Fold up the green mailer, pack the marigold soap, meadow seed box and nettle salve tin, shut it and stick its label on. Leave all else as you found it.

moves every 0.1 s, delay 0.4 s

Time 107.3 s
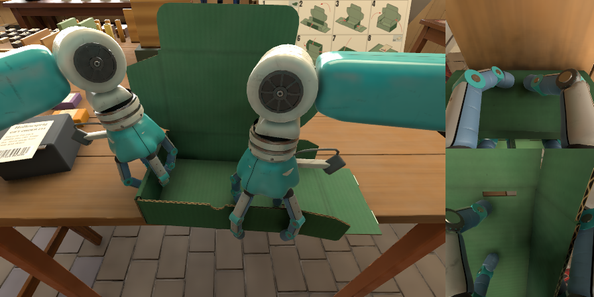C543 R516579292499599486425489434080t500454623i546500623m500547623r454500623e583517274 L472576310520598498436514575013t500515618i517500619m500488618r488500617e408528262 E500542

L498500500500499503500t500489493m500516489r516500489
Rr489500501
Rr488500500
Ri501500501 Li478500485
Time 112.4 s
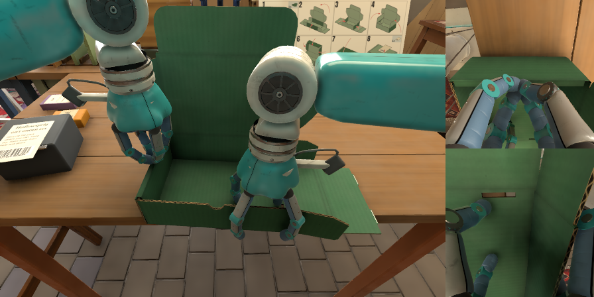C542 R516579293499599486426490434080t500453623i546500623m500547623r452500623e583517274 L472562311501600501435500576000t500503623i507500623m500496623r493500624e410518273 E500542

R513463494524500499500t500501500i503500500m500502500r502500500 Lt500526504i523500504m500483503
R520464499519503502500t500499500i505500501m500505501r501500500 L500496499t500513501i513500502m500493501
R526473504509508507500t500493500i512500501m500512501r492500500 L503480499t500502501i503500501
R530484509499513512500 L514477499500500499500t500496501i498500501
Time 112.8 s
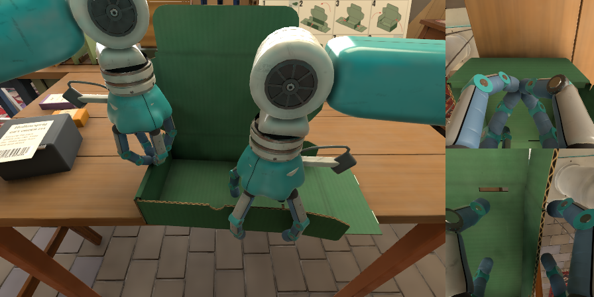C543 R516572290500600496424497435079t500452624i544500623m500545623r446500624e586515274 L472563311501600500435500576009t500510619i511500619m500487621r485500622e410518272 E500542

R533494512493516517500 L529486499500500498500t500496500i497500500
R534500514490517520500r499500500e550501464 L537500498500500497500
R534502514489517521500 L534514497500500497500
R534501513489518521500 L523527497500500497500
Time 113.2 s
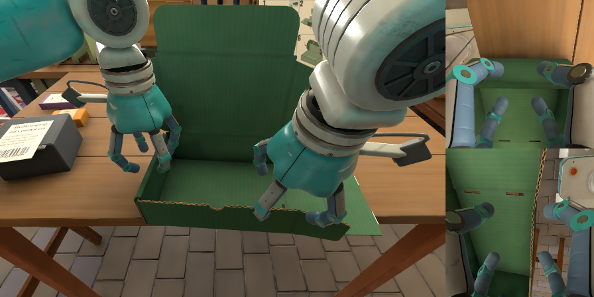C543 R524558290497597522421511440074t500456623i543500623m500543623r456500623e597511273 L472561311500600500435500576047t500533623i532500623m500472623r471500624e411517273 E500542

R534501513489518521500 L511537498
R533501514489518521500 L503538499
R533502514489518521500 L500531499
R532502516489516520500 L500523500
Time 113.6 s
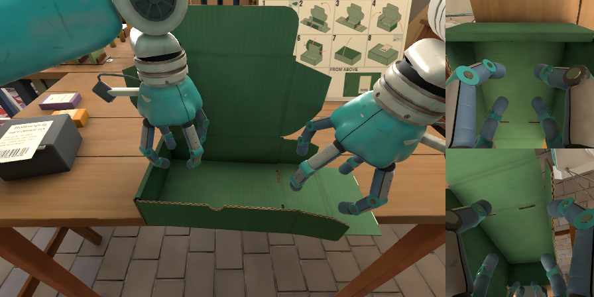C543 R538558295474596513409481462080t500453623i546500623m500547623r453500623e617510259 L486561310504600500435503576043t500529623i529500623m500472623r471500624e420518275 E500542

R530502520490515519500 L500519499
R524503529493511516500 L500512500
R515506540497505512500 L499510499
R508507551500500509500
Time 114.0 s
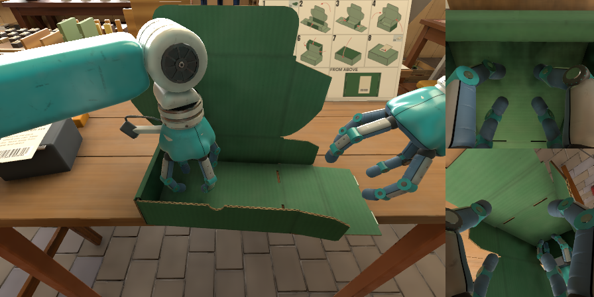C543 R552558301448585509415449493080t500453623i546500623m500547623r453500623e630508244 L489576310505600499435504576043t500529623i529500623m500472623r471500624e424522271 E500542

R506507555501499508500 Lt500501501i501500501m500501499r502500499
R505504542501499506500 Lt500498500i495500500m500507498r507500498
R502502520501500503500 Lt500494499i490500498m500512496r512500496
L499509499499500499500t500493498i489500497m500511496r511500496
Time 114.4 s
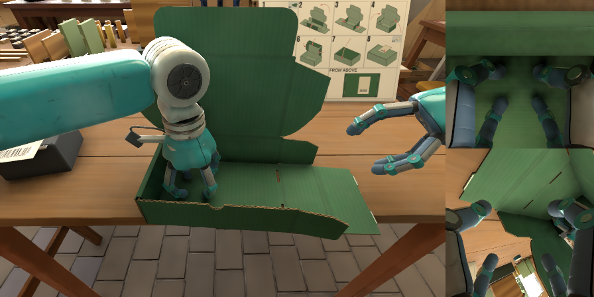C542 R562560314431571511430430511080t500453623i547500623m500547623r453500623e629511243 L489580310505600501435503576043t500528622i529500622m500472623r471500624e425523272 E500542

L500509498t500495499i492500498m500506498r506500498
Lt500498501i498500501m500499501r499500501
Lt500505504i509500504m500488504r489500504
Lt500506504i510500503
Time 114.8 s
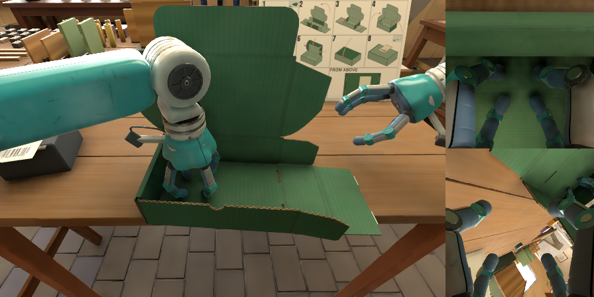C543 R564561330424564511437423509080t500453623i547500623m500547623r453500623e618514255 L489580310504600501435502576036t500527622i527500621m500477621r477500622e425523271 E500542

R501500500 Lt500507504i512500503r492500502
Li511500503m500493502r494500501
Lt500507503i511500503m500494501r495500501
Lt500507504m500494502r495500501
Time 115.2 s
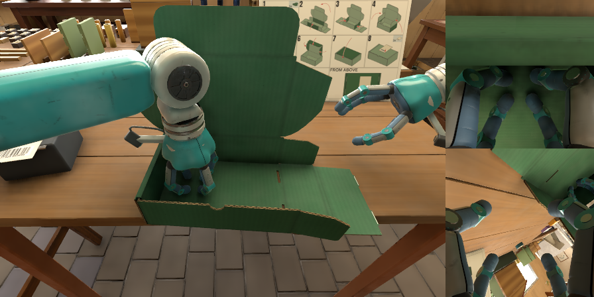C543 R564562330424564511436423509080t500453623i547500623m500547623r453500623e619514255 L489580311504600502435501576031t500524620i520500620m500480621r479500621e425523271 E500542

Li511500504
Rt500501501 Lt500508503i511500503m500495501
Rt500511503i496500502m500496502r504500502 Lt500508503i511500503r501500500
Rt500530504i488500506m500487506r512500506
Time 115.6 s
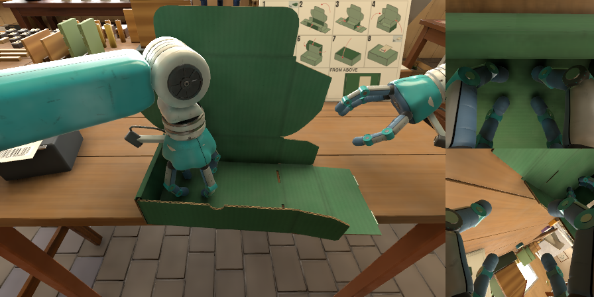C542 R564562330424564511436423509080t500453623i547500623m500547623r453500623e619514255 L489580310504600501434502576039t500526622i525500621m500473622r472500623e425523271 E500542

Rt500547498i477500507m500477507r523500507 Lt500509503r502500499
Rt500555486i476500505m500476505r524500505 Li511500503m500499500
Rt500540484i482500502m500483502r518500502 Li512500504r501500500
Rt500522488i490500500r510500500 Lt500510503m500500501
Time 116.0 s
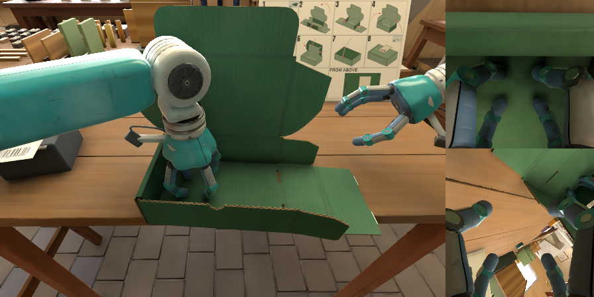C542 R564562330424564511436423509077t500456624i546500623m500546624r454500623e619514255 L489580310504600501434502575043t500527623i527500622m500470623r469500624e425523271 E500542

Rt500507495i493500499m500493499 Lm500501500
Rt500501499i493500496m500491496r506500497 Lt500510503i513500503m500503500
Rt500493504i493500487m500490487r507500488 Lt500510503
Rt500486508i497500473m500493471r504500473
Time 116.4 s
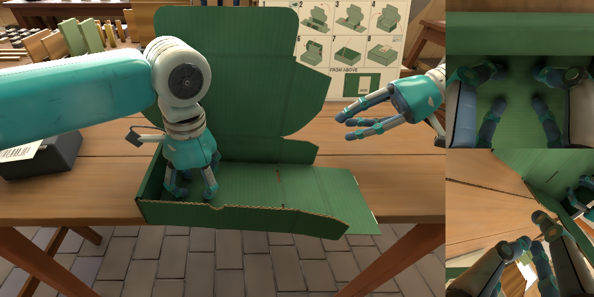C542 R564562330424564511436423509000t500514617i525500631m500525631r475500631e619514255 L489580310504600501434502575045t500527623i527500622m500469623r471500623e425523272 E500542

Rt500484508i505500467m500496464r496500466 Lt500511503
Rt500488506i509500475m500499469r492500474
Rm500501482 Li513500504
Rt500496501 Lt500511503
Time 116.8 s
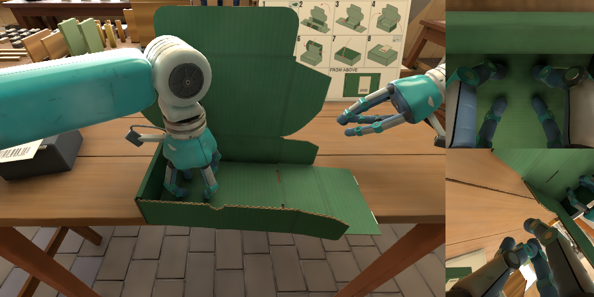C542 R564562330424564511436423509000t500517615i513500626m500520628r485500627e619514255 L489580310504600501435502576043t500527623i528500623m500470624r471500623e425523272 E500542

Rt500497501i502500498m500502498r498500498 Lt500512503i514500504
R499502501500499500500
R492510501500498501500 Lt500511502
R483519501500497503500
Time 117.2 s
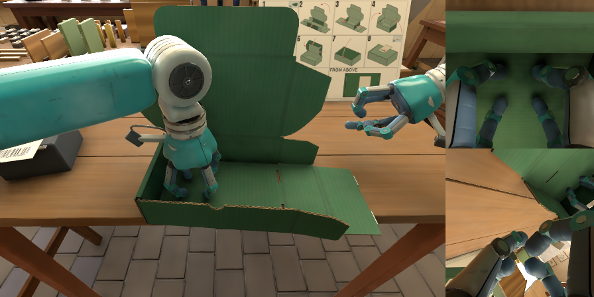C542 R564562330424564511436423509001t500503622i517500593m500518593r483500593e619514255 L489580310504600501435502576043t500528623i528500623m500471623r471500623e425523272 E500542

R479523501500496503500
R480522501500496503500 Li513500503
R488513500 Lt500509502
R494504500500499501500 Lt500508502
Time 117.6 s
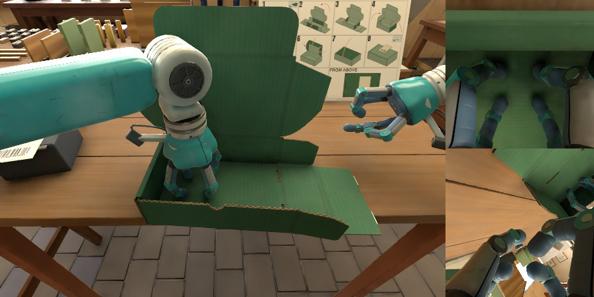C542 R563564330424564510437423508006t500500623i519500591m500519591r481500591e617515255 L489579311504600501435502576044t500529623i529500623m500471623r471500623e425522272 E500542

R490500498500501501500
R481500496500503501500
R480500491500504501500 Lt500507502
R485499488500505501500
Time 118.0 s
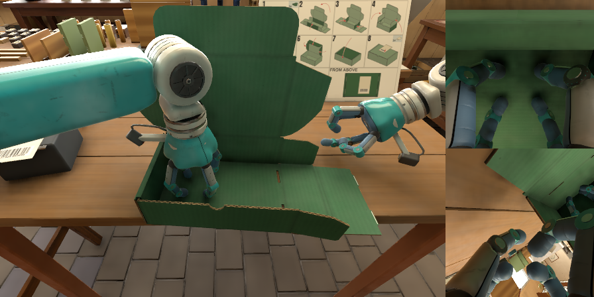C543 R555572330420560506440420505006t500500623i519500591m500519591r481500591e609520258 L489579310504600501435502576045t500530623i529500623m500471623r471500623e425522272 E500542

R493499483500506500500 Lt500506502
R497498480500506500500
R496498480500506500500
R493498481500505501500e513502481 Lt500505501
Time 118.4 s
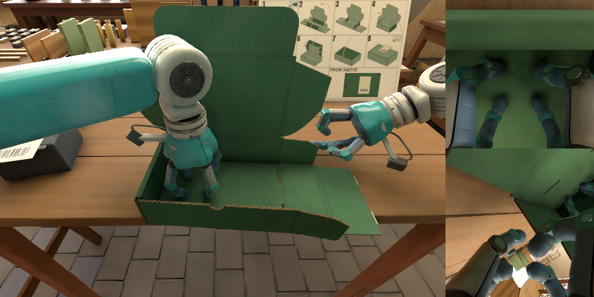C543 R549572328420559509441419507006t500500623i519500591m500519591r481500591e609522256 L489579310504600501435502576045t500530623i529500623m500471623r471500623e425522272 E500542

R489498482500503501500
R487498483500503500500
R484497487500504499500 Li512500504
R482497490499505497500 Lt500504502
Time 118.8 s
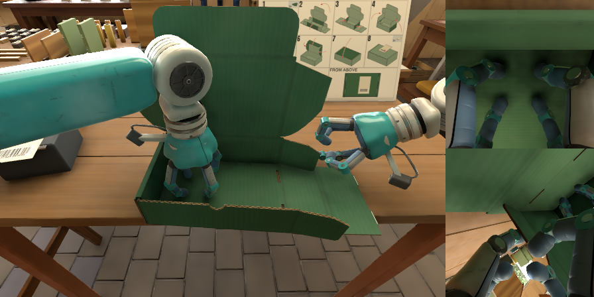C542 R546572321421559516442420512006t500500623i519500591m500519591r481500591e614524247 L489579311504600501435502576045t500530623i529500623m500471623r471500623e425522272 E500542

R481497494498506496500t500501500
R480497496498507495500
R481497498497513492500 Lt500503501
R482497499495520491500
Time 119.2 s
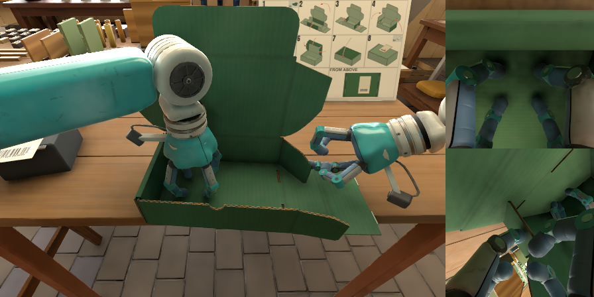C543 R541571314422559521442420515007t500499623i519500591m500519591r481500591e617525241 L489579311504600500435502576045t500530623i529500623m500471623r471500623e425522272 E500542

R484497500494524491500t500501499
R485498502494524491500
R486498505494524491500t500501499
R487498506493525492500 Lt500502501
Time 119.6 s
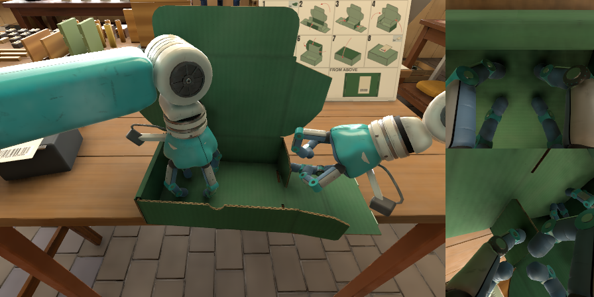C543 R533571312431567528438426525006t500500624i519500591m500520591r481500591e616525243 L489579311504600501435502576045t500529623i529500623m500471623r471500623e425522272 E500542

R487499508495526495500
R486499510498525498500
R486500512502525500500
R487501515505524502500
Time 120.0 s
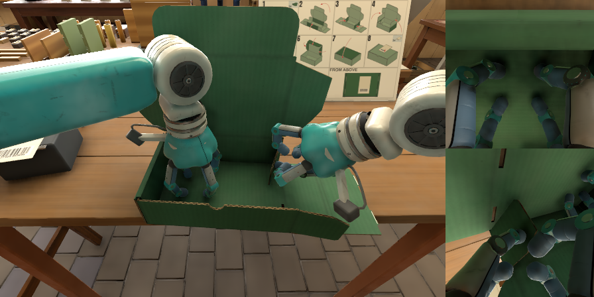C542 R527570313453578542443437552006t500500623i519500591m500520591r481500591e605533242 L489579311504600500435502576045t500530623i529500623m500471623r471500623e425522272 E500542

R489501517507521503500 Lt500501501i511500504
R492501518508517502500
R496500512505510501500
R499499503501502500500
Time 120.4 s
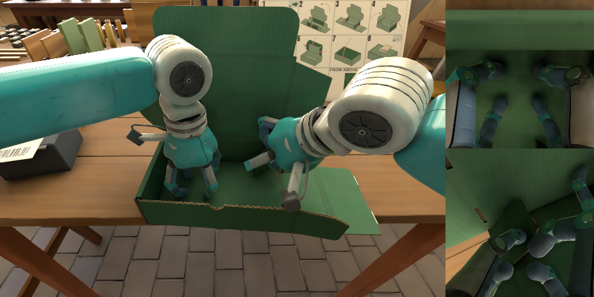C543 R521570317474581553465441572006t500500623i519500591m500520591r481500591e589540242 L489579311504600500435502576044t500529623i529500623m500471623r471500623e425522272 E500542

R506499492496490498500
R513498482493480497500
R516494479495475498500t500501500
R516491482498473500500 Lt500500501
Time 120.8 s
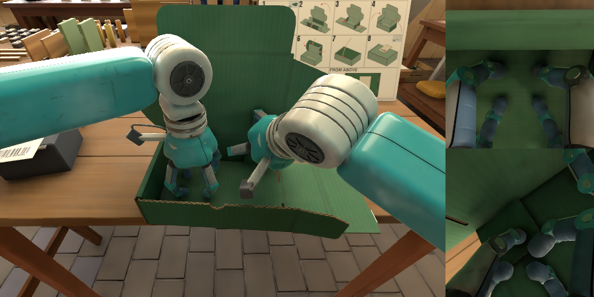C542 R518571323486575565485433573006t500500623i519500591m500519591r481500591e578543240 L489579311504600501435502576045t500529623i529500623m500471623r471500623e425522272 E500542

R517487488501473502500
R517482493504473504500t500499500 Lt500500501
R516475496506474506500 Lt500500499
R516470495506476507500 Lt500500499i511500503
